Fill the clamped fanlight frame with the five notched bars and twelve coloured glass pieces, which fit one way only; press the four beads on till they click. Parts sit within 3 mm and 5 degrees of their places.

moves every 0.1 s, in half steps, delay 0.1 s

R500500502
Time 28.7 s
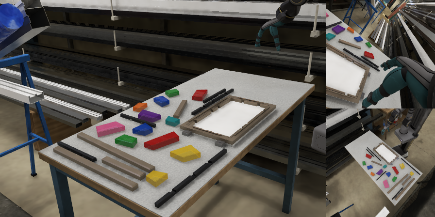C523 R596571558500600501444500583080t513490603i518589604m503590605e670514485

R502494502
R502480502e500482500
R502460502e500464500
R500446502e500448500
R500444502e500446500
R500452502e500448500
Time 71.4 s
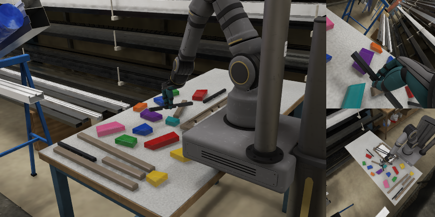C523 R503627559500600500451500587007t513528605i517547605m504547606e542512506

R568500495498442502500
R569500493498444502500
R569500493498444502500t500515495m500492496
R571500493498444502500
R578498494500436502500e742638489
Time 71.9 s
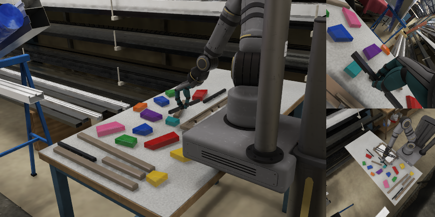C523 R517627557501600499419501559007t513528605i517547605m503547606e572515515

R588494496502430502500e717660462
R598494488502418502500e672662443
R608494478499406504500e621646440
R618498469497398504500e579618448
R621500464498392502500e543584467
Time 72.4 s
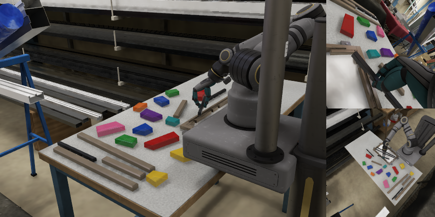C523 R537626555501600501400501509006t513528605i517547605m503547606e614545508

R611502462498398502500
R592506467496412501500
R568510474496434499500
R538516483496458499500
R516518489496478499500
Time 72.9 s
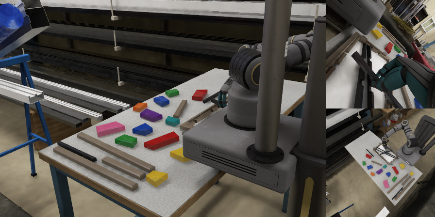C523 R561627548500600502419501441006t513528605i517547605m503547606e620557503

hold
hold
hold
hold
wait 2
R496500501
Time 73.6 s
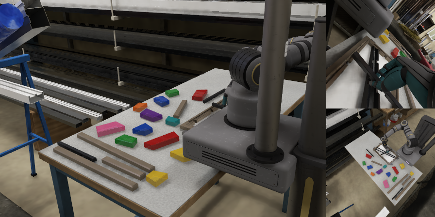C523 R562629547500600500423500436006t513528605i517547605m503547606e620558504

Rt499515495i500492497
hold
hold
R498516500504492503500
R500530500507486505500
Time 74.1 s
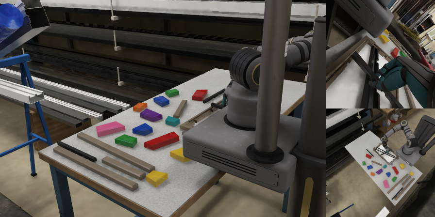C523 R562630547499600500423500436007t512528605i517547605m503547606e620558504

R500534500505486505500
R498528502
R498526502t501515495i500491496m501494497
R498532502500500500500
R498536502
